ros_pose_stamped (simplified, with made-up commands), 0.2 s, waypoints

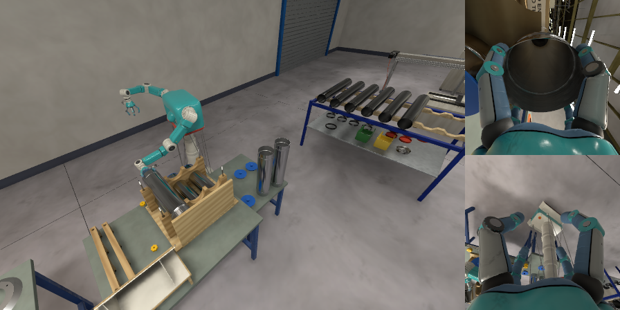R 391 -399 565, -3 5 -100, -99 13 4, 76, tips 0 -44 123, 44 0 123, 0 44 123, -44 0 123. L 502 453 404, -16 99 3, -70 -14 70, 122, tips 0 68 123, 69 0 123, 0 -67 124, -66 0 124. Base. Camera 511 1695 1464, -40 -66 -64, -83 55 -4
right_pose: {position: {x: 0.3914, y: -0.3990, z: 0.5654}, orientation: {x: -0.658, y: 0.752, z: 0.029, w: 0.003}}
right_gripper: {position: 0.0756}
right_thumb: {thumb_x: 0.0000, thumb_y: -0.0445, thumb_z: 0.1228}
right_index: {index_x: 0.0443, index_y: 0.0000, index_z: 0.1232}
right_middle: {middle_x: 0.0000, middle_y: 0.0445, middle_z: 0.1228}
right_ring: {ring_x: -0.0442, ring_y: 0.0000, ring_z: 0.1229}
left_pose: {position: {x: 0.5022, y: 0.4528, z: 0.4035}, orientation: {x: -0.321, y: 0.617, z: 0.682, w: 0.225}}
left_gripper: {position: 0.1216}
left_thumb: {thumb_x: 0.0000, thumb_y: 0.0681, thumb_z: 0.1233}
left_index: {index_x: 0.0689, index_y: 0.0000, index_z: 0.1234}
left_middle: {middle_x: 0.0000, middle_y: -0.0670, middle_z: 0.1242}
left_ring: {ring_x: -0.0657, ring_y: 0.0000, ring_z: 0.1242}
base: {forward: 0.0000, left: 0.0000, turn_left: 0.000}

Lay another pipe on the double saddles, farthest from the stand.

right_pose: {position: {x: 0.3908, y: -0.3975, z: 0.5662}, orientation: {x: -0.658, y: 0.752, z: 0.028, w: 0.003}}
right_gripper: {position: 0.0759}
right_thumb: {thumb_x: 0.0000, thumb_y: -0.0451, thumb_z: 0.1227}
right_index: {index_x: 0.0451, index_y: 0.0000, index_z: 0.1231}
right_middle: {middle_x: 0.0000, middle_y: 0.0447, middle_z: 0.1229}
right_ring: {ring_x: -0.0444, ring_y: 0.0000, ring_z: 0.1229}
left_pose: {position: {x: 0.5009, y: 0.4599, z: 0.4036}, orientation: {x: -0.325, y: 0.629, z: 0.671, w: 0.220}}
left_gripper: {position: 0.1069}
left_thumb: {thumb_x: 0.0000, thumb_y: 0.0571, thumb_z: 0.1258}
left_index: {index_x: 0.0504, index_y: 0.0020, index_z: 0.1269}
left_middle: {middle_x: 0.0000, middle_y: -0.0490, middle_z: 0.1272}
left_ring: {ring_x: -0.0487, ring_y: 0.0020, ring_z: 0.1267}
base: {forward: 0.0001, left: 0.0000, turn_left: 0.000}
